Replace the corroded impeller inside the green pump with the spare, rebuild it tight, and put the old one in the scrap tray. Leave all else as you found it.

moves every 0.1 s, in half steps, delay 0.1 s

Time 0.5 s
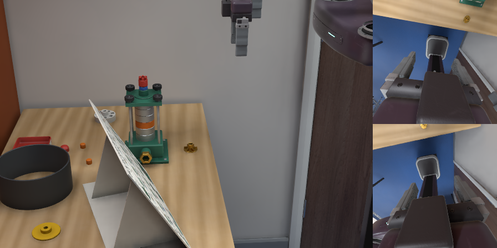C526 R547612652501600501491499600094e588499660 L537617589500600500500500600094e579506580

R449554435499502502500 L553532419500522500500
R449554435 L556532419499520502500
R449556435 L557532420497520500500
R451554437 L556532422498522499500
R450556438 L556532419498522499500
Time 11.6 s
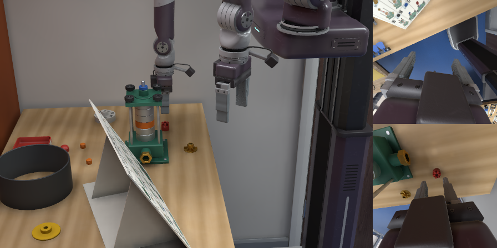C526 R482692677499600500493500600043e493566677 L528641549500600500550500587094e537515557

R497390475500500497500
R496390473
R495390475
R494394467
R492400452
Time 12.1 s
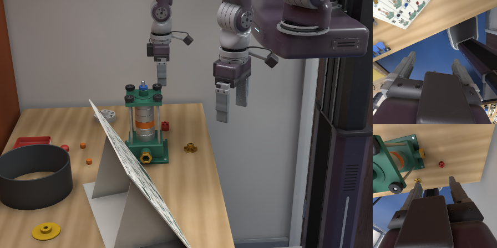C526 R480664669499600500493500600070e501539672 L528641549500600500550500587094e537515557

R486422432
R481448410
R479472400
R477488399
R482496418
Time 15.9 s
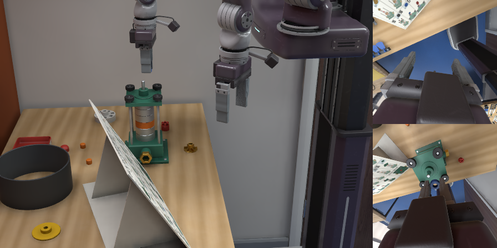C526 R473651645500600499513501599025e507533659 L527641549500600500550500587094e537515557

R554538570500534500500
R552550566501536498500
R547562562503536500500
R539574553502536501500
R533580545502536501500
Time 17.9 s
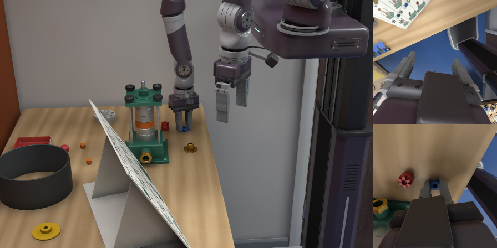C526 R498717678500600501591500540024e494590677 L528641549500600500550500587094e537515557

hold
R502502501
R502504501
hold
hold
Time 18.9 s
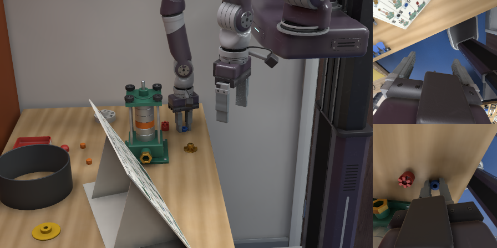C526 R498717678500600501591500540024e494590677 L528641549500600500550500587094e537515557

hold
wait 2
R502498501500500500515
hold
hold
R503488500499502502500
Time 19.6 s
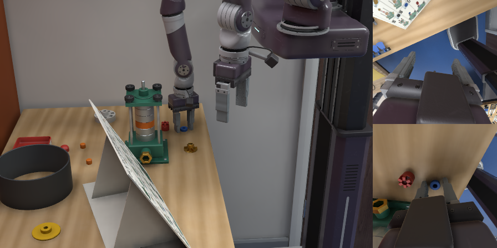C526 R498717678500600501591500540039e494590677 L528641549500600500550500587094e537515557

R503470500499506502500
R498452496500514500500
R495438491500526500500
R490430484500532500503
R485428477498536499500
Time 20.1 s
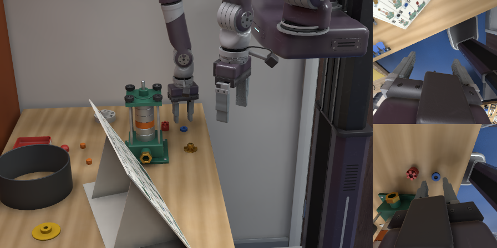C526 R497704676499600500597501524042e493577675 L528641549500600500550500587094e537515557

R482428472498536499500
R480428471500536500500
R480428471500538500500
R482430472498538499500
R482428472498536499500
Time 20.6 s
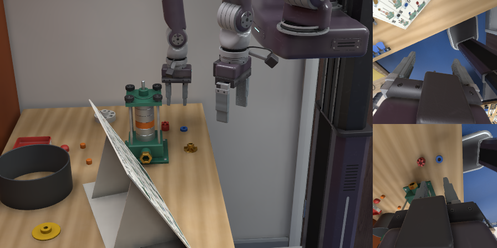C526 R491685668499600500600501490042e495558669 L527641549500600500550500587094e537515557

R482430472498536499500
R479430472498536499500e525438485
R479428472500536500500e530438486
R477432468501536498500e527448486
R474438463501538498500e524456483
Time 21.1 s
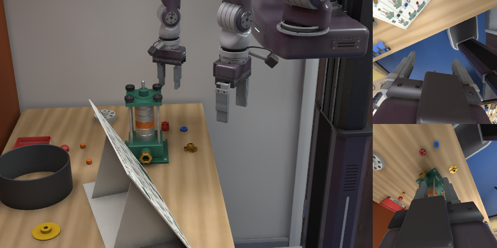C526 R486667661500600500591501459042e502541665 L528641549500600500550500587094e537515557

R472452459498536499500
R469464456498534499500
R472478462500526500500
R480488471500518500500
R490494484499512502500
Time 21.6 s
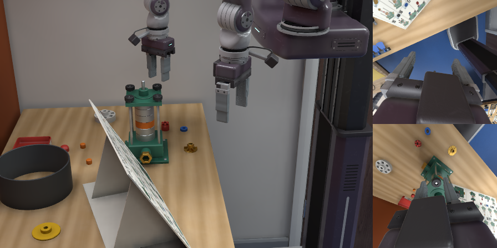C526 R478659650500600501577500436042e505537660 L527641549500600500550500587094e537515557

R495498493
hold
R502498501500500500500
hold
hold
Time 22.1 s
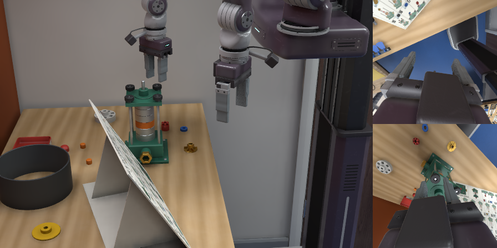C526 R477659649500600500575501434042e505537659 L528641549500600500550500587094e537515557

hold
R503518503
R505534504
R505538504
R503528503
R503516503
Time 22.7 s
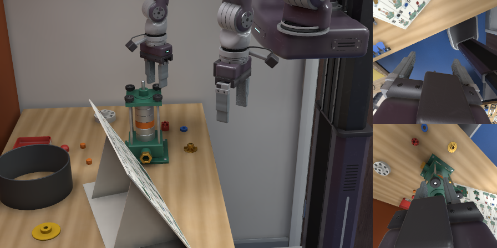C526 R478665649500600501575500434042e502543658 L527641549500600500550500587094e537515557

hold
hold
R502498501500500500460
R502498501500500500460
R500498500500500500472
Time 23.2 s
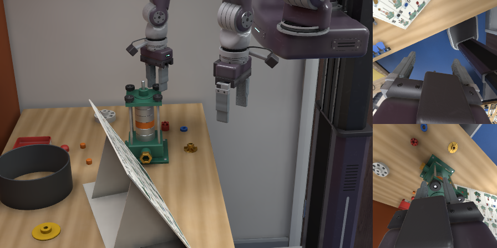C526 R478667649500600501575500434027e502544658 L528641549500600500550500587094e537515557

hold
hold
hold
R502498501499456502500
R502498501500412500500
R502498501500394500500
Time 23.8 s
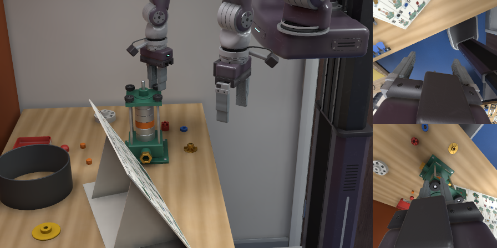C526 R478667649500600500587500451027e502544658 L527641549500600500550500587094e537515557

R502498501500392500500
R502498501500394500500
R503498500500394500500
R503498500500394500500
R503498500500394500500
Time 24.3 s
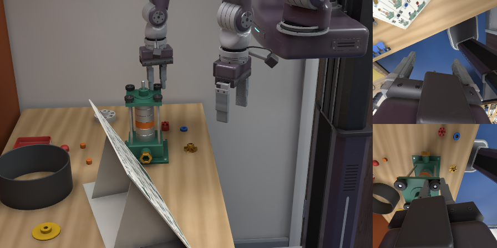C526 R477667649500600500589500546027e502544658 L527641549500600500550500587094e537515557

R504498501500392500500
R504498501500394500500
R504498501500394500500
R506498502500392500500
R506498502500394500500
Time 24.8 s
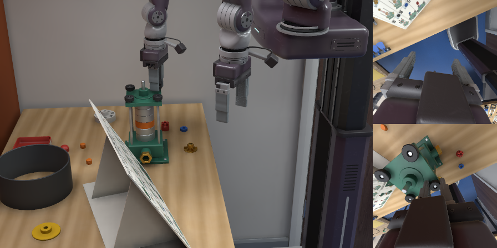C526 R477667649500600500510500599027e502544658 L527641549500600500550500587094e537515557

R506498502500394500500
R505498504500392500500
R505498504500394500500
R506498505500392500500
R505498507500392500500
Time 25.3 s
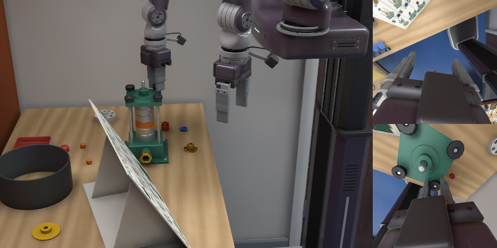C526 R477667649500600500423500563027e502544658 L528641549500600500550500587094e537515557

R503498505500394500500
R503498505500394500500
R503498505499394502500
R502498507499394502500
R502498507502392501500
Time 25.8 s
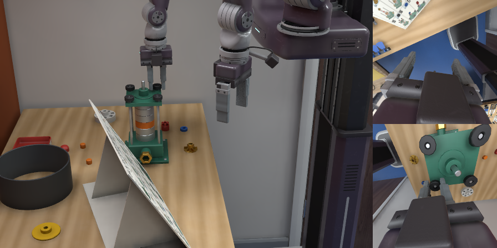C526 R478667649501600499405500470027e502544658 L528641549500600500550500587094e537515557

R502498507502394501500
R501498506502394501500
R501498506500394503500
R501498506500394503500
R499498504500408503510
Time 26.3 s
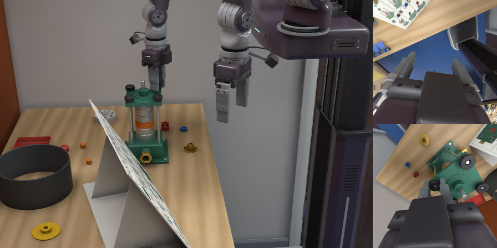C526 R478666649501600500472500404027e502544658 L528641549500600500550500587094e537515557

R499498504500482500500
R502500504500564500500
R503500503500604500500
R503498500500612500500
R502498501500612500500
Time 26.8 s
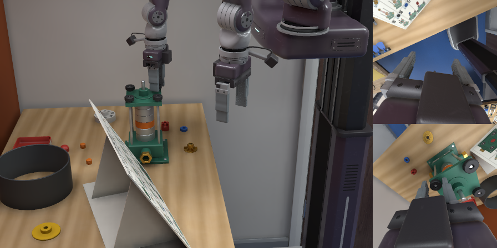C526 R478667649501600500450500413037e502544658 L527641549500600500550500587094e537515557

R502498501500612500500
R503498503500612500500
R503498503500610500500
R503500503500612500500
R502500501500612500500
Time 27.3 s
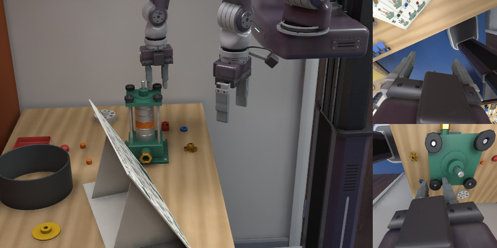C526 R478666649500600500400500499037e502544658 L527641549500600500550500587094e537515557

R502498501500610500500
R502498501500612500500
R502498501500612500500
R502498501498612499500
R502498501497610500500
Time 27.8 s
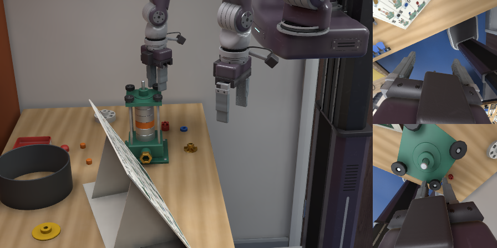C526 R478666649500600500448500585037e502544658 L528641549500600500550500587094e537515557

R502498504500610500500
R502498504500610500500
R502500501500610500500
R502500501500612500500
R502498501500612500500
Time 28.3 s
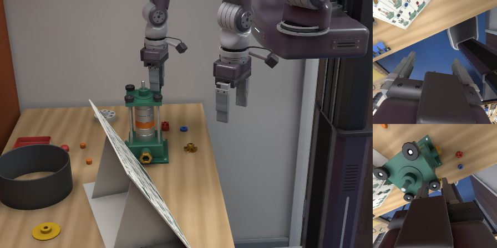C526 R478667649500600500546500589037e502544658 L528641549500600500550500587094e537515557

R503498503499610502500
R503498503499610502500
R502498501500610500500
R502498501498612499500
R502500501499610502500
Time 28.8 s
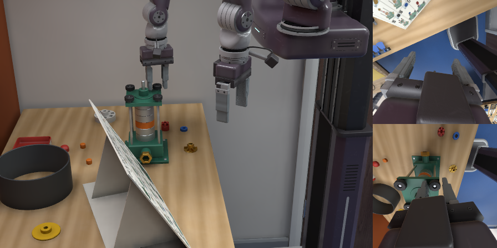C526 R478666649500600501600500506037e502544658 L528641549500600500550500587094e537515557

R502498501500610500500
R502498501500610500500
R503498503500604500500
R503500503500566500500
R502498501500524500500
